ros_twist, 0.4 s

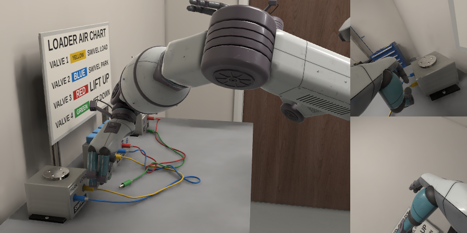R 654 -286 449, 71 70 13, 66 -71 23, 119, tips 21 -14 152, 30 130 154, 6 130 155. L 830 274 51, 8 24 -97, 7 -97 -24, 4, tips 24 -41 133, 26 -77 136, 8 -54 93. Camera 484 1063 488, 19 -94 -30, -98 -20 0

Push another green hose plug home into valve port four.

right_twist: {linear: {x: 0.000, y: 0.000, z: 0.000}, angular: {x: 0.00, y: 0.00, z: 0.00}}
right_gripper: {position: 0.119}
right_thumb: {thumb_x: 0.000, thumb_y: 0.000, thumb_z: 0.000}
right_index: {index_x: 0.000, index_y: 0.000, index_z: 0.000}
right_middle: {middle_x: 0.000, middle_y: 0.000, middle_z: 0.000}
left_twist: {linear: {x: -0.093, y: -0.026, z: 0.111}, angular: {x: -0.05, y: -0.06, z: 0.11}}
left_gripper: {position: 0.008}
left_thumb: {thumb_x: 0.000, thumb_y: 0.003, thumb_z: 0.000}
left_index: {index_x: -0.001, index_y: -0.003, index_z: -0.001}
left_middle: {middle_x: 0.000, middle_y: 0.000, middle_z: 0.000}
